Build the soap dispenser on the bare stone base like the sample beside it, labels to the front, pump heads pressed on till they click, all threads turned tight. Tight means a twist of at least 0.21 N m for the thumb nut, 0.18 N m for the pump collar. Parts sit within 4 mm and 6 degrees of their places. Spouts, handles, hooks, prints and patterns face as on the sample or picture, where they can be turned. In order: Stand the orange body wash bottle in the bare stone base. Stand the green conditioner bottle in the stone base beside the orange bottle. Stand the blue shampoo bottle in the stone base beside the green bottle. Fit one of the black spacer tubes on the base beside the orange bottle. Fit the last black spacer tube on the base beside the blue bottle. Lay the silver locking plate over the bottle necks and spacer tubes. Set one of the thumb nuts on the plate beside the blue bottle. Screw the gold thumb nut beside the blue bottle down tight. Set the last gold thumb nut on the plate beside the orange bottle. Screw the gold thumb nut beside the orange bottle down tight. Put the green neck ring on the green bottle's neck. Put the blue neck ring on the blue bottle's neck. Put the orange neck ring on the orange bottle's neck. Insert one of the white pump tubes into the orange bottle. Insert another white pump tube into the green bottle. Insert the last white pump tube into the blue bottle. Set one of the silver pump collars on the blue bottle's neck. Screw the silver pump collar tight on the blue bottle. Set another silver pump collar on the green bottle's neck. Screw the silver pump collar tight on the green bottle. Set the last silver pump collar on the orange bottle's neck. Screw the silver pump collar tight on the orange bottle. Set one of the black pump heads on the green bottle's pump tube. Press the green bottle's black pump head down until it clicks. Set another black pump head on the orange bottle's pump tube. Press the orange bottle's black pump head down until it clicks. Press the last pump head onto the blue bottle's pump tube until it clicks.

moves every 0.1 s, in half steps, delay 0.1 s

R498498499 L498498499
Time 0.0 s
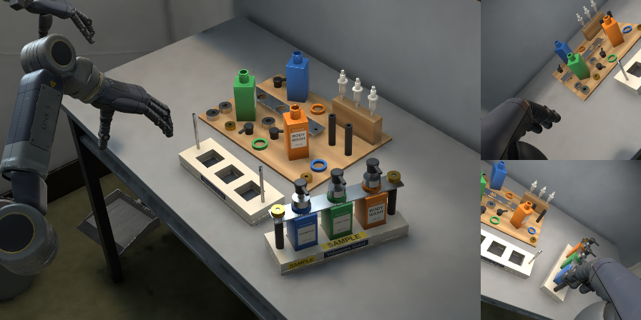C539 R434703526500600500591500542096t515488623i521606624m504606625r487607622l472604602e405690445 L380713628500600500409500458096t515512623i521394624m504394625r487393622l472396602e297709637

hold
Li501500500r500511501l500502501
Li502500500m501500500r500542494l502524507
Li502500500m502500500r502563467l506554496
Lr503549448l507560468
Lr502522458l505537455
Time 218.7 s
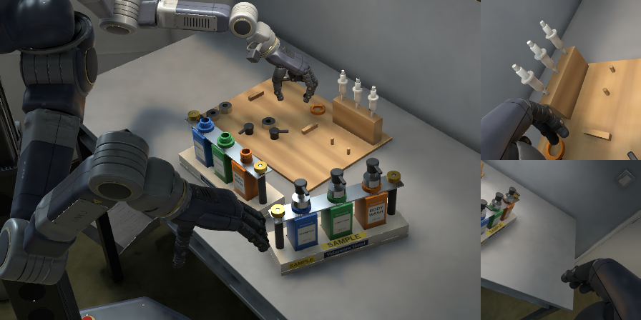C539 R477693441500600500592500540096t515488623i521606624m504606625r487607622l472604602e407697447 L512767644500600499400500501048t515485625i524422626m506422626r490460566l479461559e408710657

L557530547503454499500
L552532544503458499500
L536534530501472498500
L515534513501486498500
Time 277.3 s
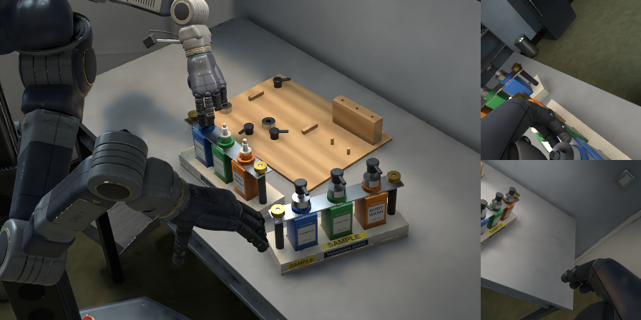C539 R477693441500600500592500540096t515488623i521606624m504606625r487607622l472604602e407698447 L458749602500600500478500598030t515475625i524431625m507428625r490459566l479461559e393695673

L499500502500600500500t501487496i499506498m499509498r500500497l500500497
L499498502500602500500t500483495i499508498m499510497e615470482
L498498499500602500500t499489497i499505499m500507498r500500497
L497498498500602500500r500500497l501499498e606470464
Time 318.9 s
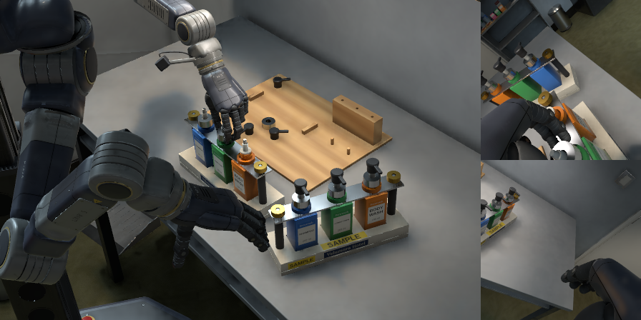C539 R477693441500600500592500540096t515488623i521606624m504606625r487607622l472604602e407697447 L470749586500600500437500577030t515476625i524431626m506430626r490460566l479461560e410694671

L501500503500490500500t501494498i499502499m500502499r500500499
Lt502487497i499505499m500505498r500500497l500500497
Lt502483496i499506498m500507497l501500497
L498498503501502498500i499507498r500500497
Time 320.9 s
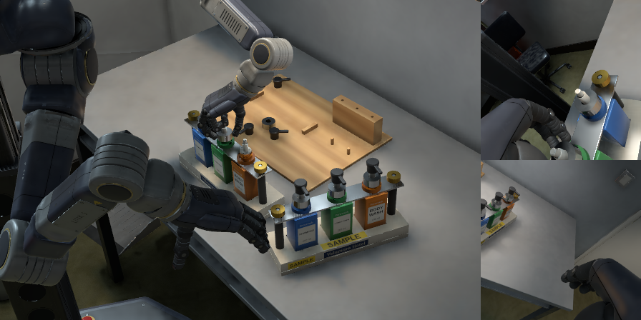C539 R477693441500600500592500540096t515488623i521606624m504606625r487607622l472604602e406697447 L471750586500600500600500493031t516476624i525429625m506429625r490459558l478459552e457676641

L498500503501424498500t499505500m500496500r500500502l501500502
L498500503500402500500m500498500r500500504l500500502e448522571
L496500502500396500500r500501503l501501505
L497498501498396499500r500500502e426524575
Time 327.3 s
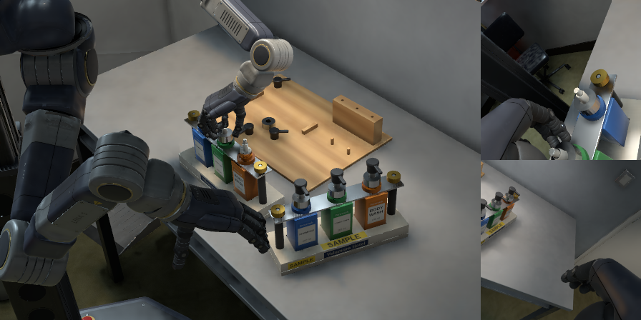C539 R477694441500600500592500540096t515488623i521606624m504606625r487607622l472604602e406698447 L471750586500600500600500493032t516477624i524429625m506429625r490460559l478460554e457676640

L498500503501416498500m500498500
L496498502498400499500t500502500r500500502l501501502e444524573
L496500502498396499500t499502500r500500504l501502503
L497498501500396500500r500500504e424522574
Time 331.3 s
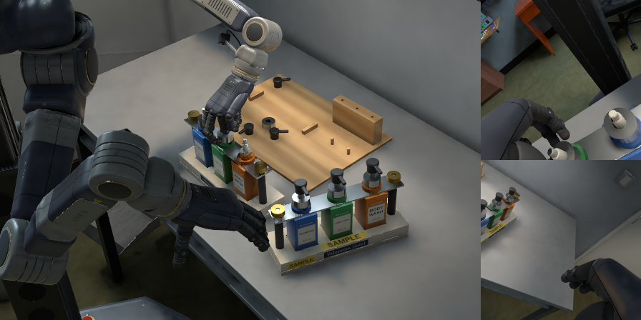C539 R477693441500600500592500540096t515488623i521606624m504606625r487607622l472604602e407698447 L471750587500600501568499573040t515481624i524425626m507426626r490460563l478461556e444682657

L497500501500396500500e412516560
L499500502498398499500l501500502
L496500502498404499500r500500501
L496500502500410500500t500495500i500507500m500506500l500500502e429524521
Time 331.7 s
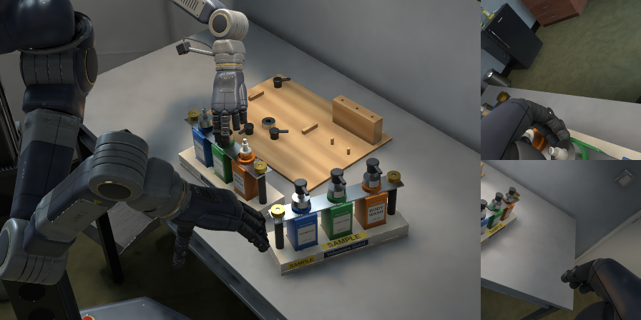C539 R477693441500600500592500540096t515488623i521606624m504606625r487607622l472604602e407697447 L471751587500600501497499600040t515481624i524426626m507426626r490460565l479461558e426685669

L497498501500412500500e432542504
L498498499500416500500t500495500i499507500m500506500l500500501
L502498501498438499500t500495500i499501499m500501499
Lt500499500i499503499m500502499
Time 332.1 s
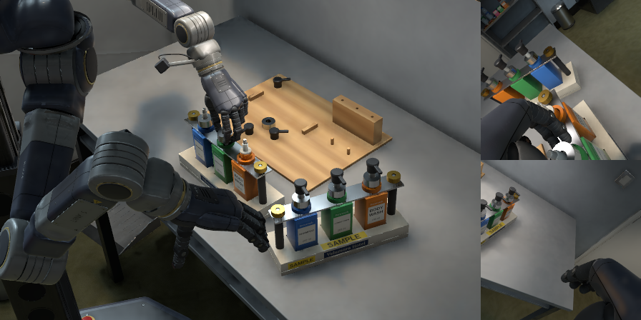C539 R477693441500600500592500540096t515488623i521606624m504606625r487607622l472604602e407697447 L470750586500600500439500579030t515477625i524432626m507430626r490460566l478461559e411693671

L499500504502518501500t501492498i499506498m500505498r500500499l500500499
L498502503502558501500t502486496i499510498m499509497r500500497l501500497
L499502504500580500500t502484495i499512497m499510497e569436513
L499500504500586500500t501483495r500500497l501499497
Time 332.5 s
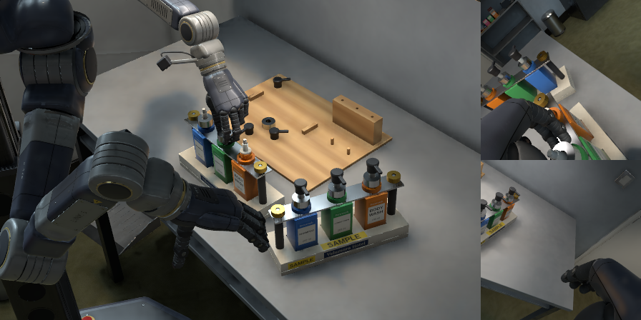C539 R477693441500600500592500540096t515488623i521606624m504606625r487607622l472604602e407697447 L470751586499600500457499590028t516474624i524432626m506431625r490460564l479461558e414690672

L499498502498588499500r500500497
L499498502498594499500r500500497l500500498
L499498502498602499500t499484496r500500497l500500498
L499498502500604500500e588484444
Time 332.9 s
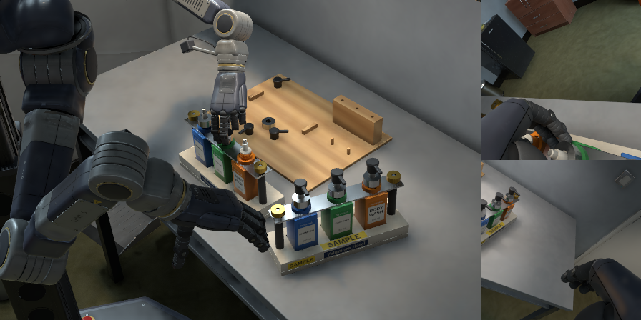C539 R477693441500600500592500540096t515488623i521606624m504606625r487607622l472604602e407697447 L471751587500600500525500597027t517474624i524432626m506432625r490460561l479460555e428685668

L497498501500606500500r500499497l500499498
L497498501500606500500t494484495l500499498e585474427
L499498502500604500500t493487496i499509498m501507498
L503498499499604497500t496496499i500502500m500503499r500500501l500501500e568470420
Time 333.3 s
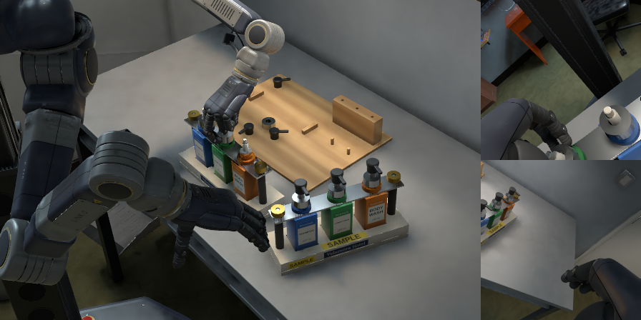C539 R477693442500600500592500540096t515488623i521606624m504606625r487607622l472604602e407698447 L470751587499600500586501550023t522472624i524436625m505432625r490459558l479459552e446681655

L503498495498602499500t498503501i500496501m500501500l500501501
L501498496500570500500t498505501i500494501m499499500r500501501
L498500496501528498500t498505500i500494500m500498499
L497500501501506498500t499504500i500495500m500496500
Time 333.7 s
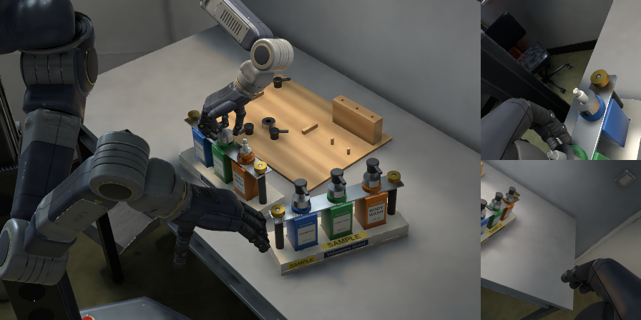C539 R478694441500600500592500540096t515488623i521606624m504606625r487607622l472604602e407698447 L471750586500600500600500492031t521476624i524431626m505430626r491460559l478460553e457677640

Lt497505500i500494500m501496500r500500502l501500502
Lt496503500i500496500l500500502
L498500503500494500500t495502500r500499504l500500504
L499500502500462500500r500499504e486506524
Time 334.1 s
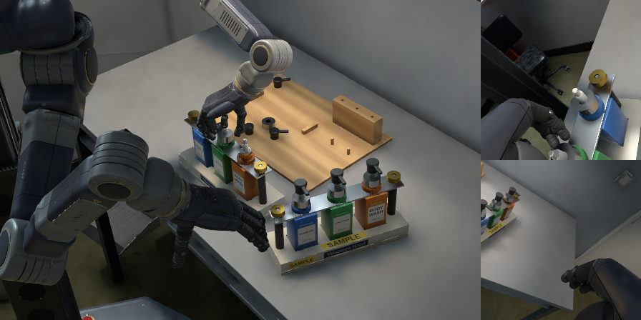C539 R477693441500600500592500540096t515488623i521606624m504606625r487607622l472604602e406698447 L471750586500600500600500492039t518480624i524426626m506426626r491460561l478460555e457677640

L497500501500426500500l500500503
L496500502500410500500t499500500r499500502e454518566
L496500502498408499500r499500502l500500502
L496498502499410497500
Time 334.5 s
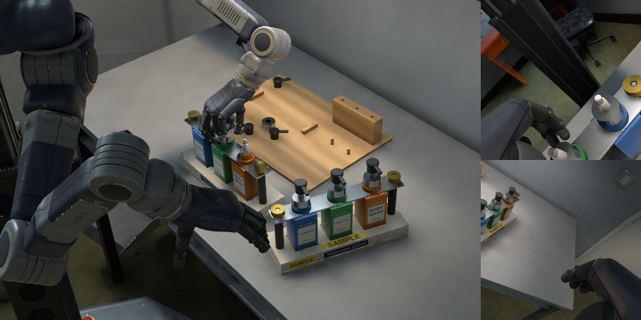C539 R477693441500600500592500540096t515488623i521606624m504606625r487607622l472604602e407698447 L471751586500600500589500545040t516481624i524425626m506426626r490460565l478460558e451679649

L497498501500416500500t500496500i499505500m500505500r500500501l501501501e437516559
L498498499499446502500t500495500i499506500
L497500501500480500500i500506500m500505500
L499500502t500496500i500506500m500506500
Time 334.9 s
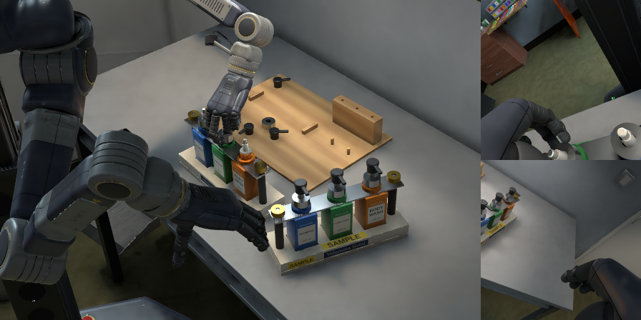C539 R477693441500600500592500540096t515488623i521606624m504606625r487607622l472604602e407697447 L470750586500600500556500583032t515477624i523430626m506430626r490460566l479461560e439683661

L499500502500504500500t500501500i500506500m500501500
L499500502500514500500t500497499i500503499m500502499
L498500503500524500500t501486497i499506498m500506497r500500498l500499498
L498498503500530500500t501481496i499507498m500508497r500500497l501500497
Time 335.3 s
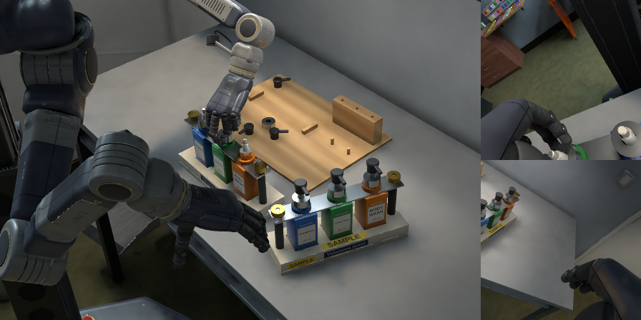C539 R477693441500600500592500540096t515488623i521606624m504606625r487607622l472604602e407698447 L470750586500600500562500579029t516477624i524433626m506432625r490460566l479461559e440683661

L499498502500530500500t500483496i499508498r500500497l501500497
L499498502500528500500t499482495i499510497m500509497r500500497l501500497
L496498502500528500500t498481494i498512496m500510496r500500497e523488482
L496498502500528500500t497479493i498513496m500511496r500500497l500500498
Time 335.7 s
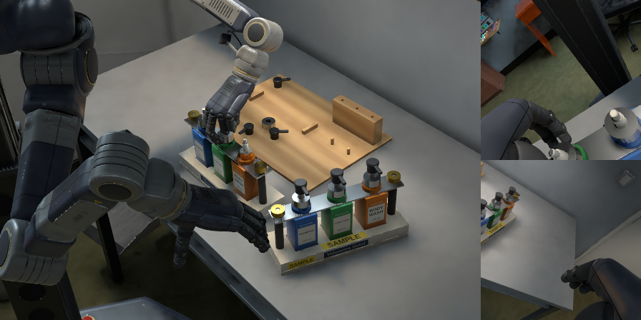C539 R477693441500600500592500540096t515488623i521606624m504606625r487607622l472604602e407698447 L471751586500600500579500562026t519474624i524433625m505433625r490460561l479461555e446681655

L498498503500530500500r500500497l500500498
L498498503498530499500t495479493l500499498
L497498501498530499500r500499497l500499498
L497498501501528498500
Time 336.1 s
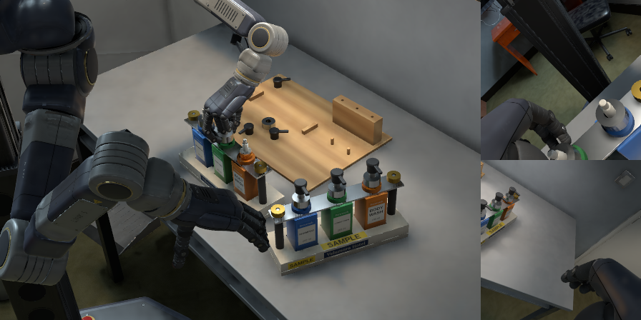C539 R477693441500600500592500540096t515488623i521606624m504606625r487607622l472604602e407698447 L470751587500600499589501545025t520474624i523433625m505433625r490460559l479460553e449680652

L500498500501526498500t492480494l500499499e522488476
L500498500500518500500
Lt490480494i499511497r500499499l500499499
hold
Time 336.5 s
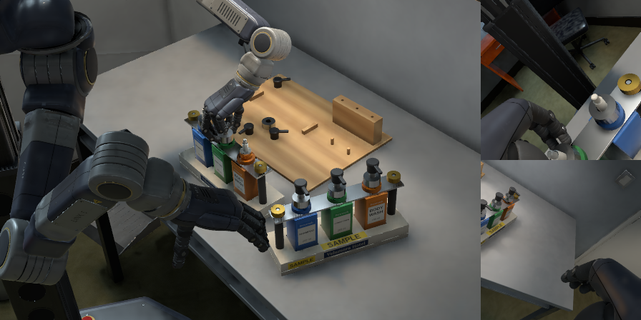C539 R477693441500600500592500540096t515488623i521606624m504606625r487607622l472604602e407697447 L470750587500600500595500532025t522473624i524434625m505433625r490459557l478459552e452679648

Lt488480493r500498499
Lt493486496i499507498m501509497
Lt498495499i500502500m500504499r500501500
L499498497500498500500t501501500i500498500m499500500
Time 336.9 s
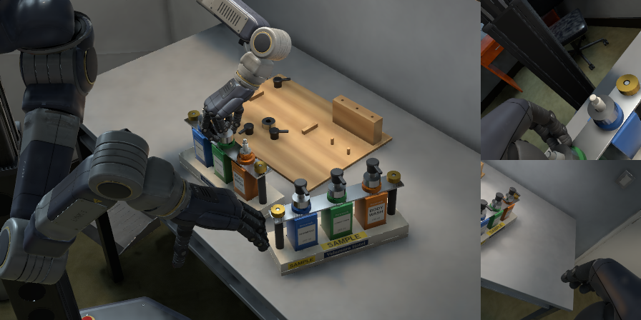C539 R477693442500600500592500540096t515488623i521606624m504606625r487607622l472604602e407697447 L470750587500600500595500531024t520473624i524435625m505431626r490457556l478459551e452679648

L499498497500496500500t501502500i500497500m499499500
L498500499500494500500t500504500i500496500m500497500
L497500501500484500500t499504500i500496500m500497500
L499500502500474500500t496506500i499494500m501496499r500501502l500501504
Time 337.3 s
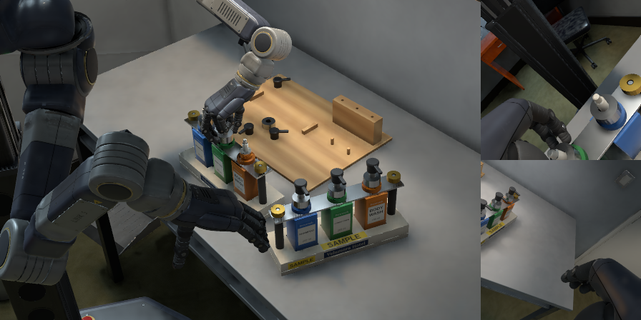C539 R477693441500600500592500540096t515488623i521606624m504606625r487607622l472604602e407697447 L471750586499600500594500535031t522476624i524431625m505429626r490459556l478459551e452679648

L499498502498468499500t495504500r500501506l500501503
L496498502498468499500t494496500i500505500m502505500r500501509l501502508e480504525
L496500502500478500500t496495500i500505500m501504500
L499500502501490498500i500505500m501505500
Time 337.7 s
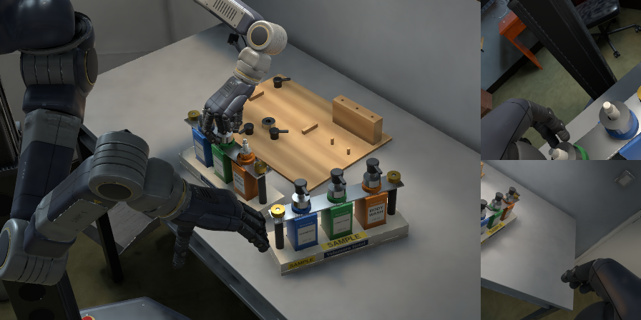C539 R477693441500600500592500540096t515488623i521606624m504606625r487607622l472604602e407698447 L471750586500600500583500555033t516478624i524429625m506429625r491460564l479461557e448681653

L497500501500498500500t500501500i500505500m500501500
L499500502500504500500t500496499i500503499m500503499
L499500502500514500500t501486497i499506498m499506498r500499498l500500498
L499498502500522500500t502479495i499508498m499509497r500500497
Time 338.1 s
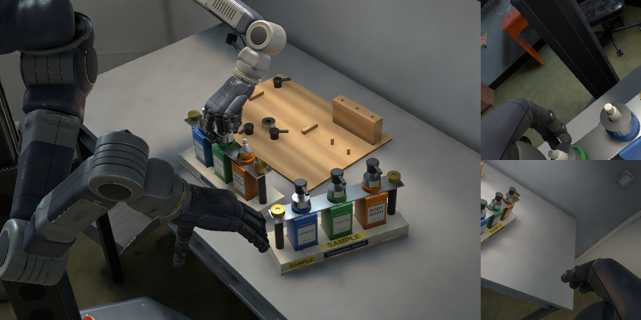C539 R477693441500600500592500540096t515488623i521606624m504606625r487607622l472604602e407698447 L471751586500600500585500553029t515476624i524432625m506431625r490460565l479461559e448681653

L497498501500524500500t501484496i499507498m500507497l501500497
L497498501500524500500t500484496i499509498m500508498r500500497
L496498502500526500500t499482495i498511497m500509497r500500497l501499497
L496498502500526500500t498480494i498512497m500510497e518488481
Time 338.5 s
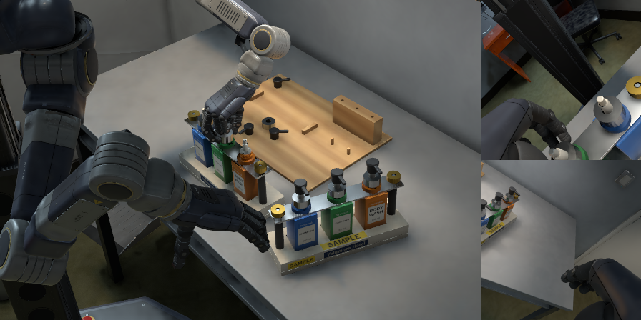C539 R477693441500600500592500540096t515488623i521606624m504606625r487607622l472604602e407698447 L471750586500600500593500536027t518474624i524432625m505432625r491460561l479461556e451680649

L498500503500526500500t497478493i499513497r500500497l500500498
L498498503500526500500l500500498
L498498503500526500500t495478493r499499497l500500498
L498500503500526500500t494479493l500499498
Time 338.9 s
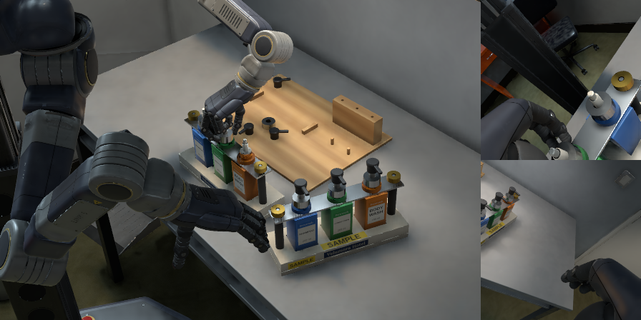C539 R477693441500600500592500540096t515488623i521606624m504606625r487607622l472604602e407698447 L471750586499600500598501518026t520474624i524433625m505432625r490460558l479460553e454678645

L497500501498526499500
L497498501498524499500
L497498501501516498500t493479493i498510497m501511496r500499499l500499499
hold
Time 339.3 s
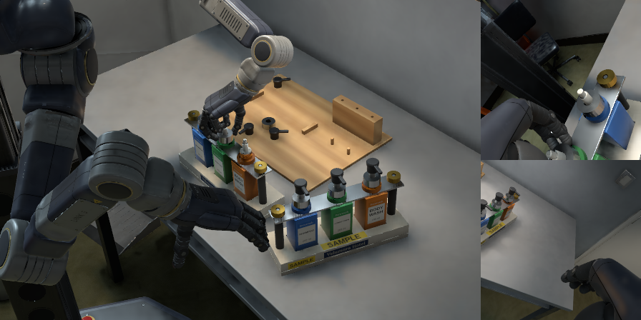C539 R477693441500600500592500540096t515488623i521606624m504606625r487607622l472604602e407698447 L471750587500600500600500502025t520473624i524435625m505432625r490459557l478459552e456677642

L498498499500502500500t492479493r500498499
hold
Lt491479493
Lt493484495i499506498m500509497
Lt498495499i500502500m500503499
L498498496498498499500t501501500i500499500m499500500
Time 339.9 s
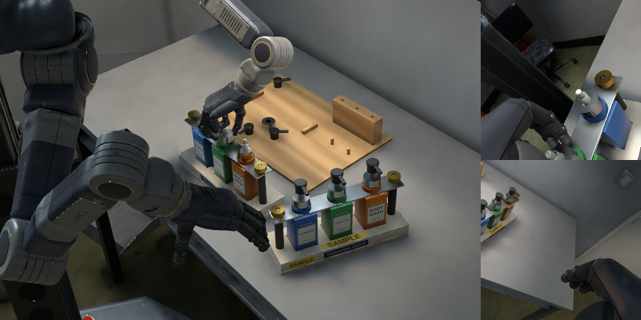C539 R477693442500600500592500540096t515488623i521606624m504606625r487607622l472604602e407698447 L471750587500600500600500502025t519473624i524435625m506431625r490457556l478458551e456677642

Lt501502500i500497500m500498500
L498500499500502500500t499503500i500497500m500497500
Lt499504500i500496500m500496500
Lt497506500i500493500m500496500r500502503l500500503
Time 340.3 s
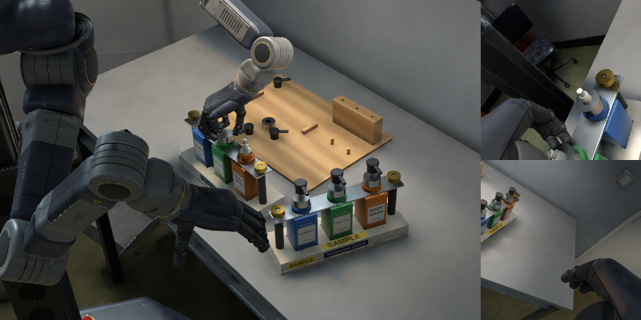C539 R477693441500600500592500540096t515488623i521606624m504606625r487607622l472604602e407698447 L471750586500600500600500501031t520476624i524431625m505428625r490457556l478458551e456677642

Lt496505500r500502507l500501503
Lm501499500r500500505l501502506
Lt497501500r500500502l500501503
Lr500500502l500500503
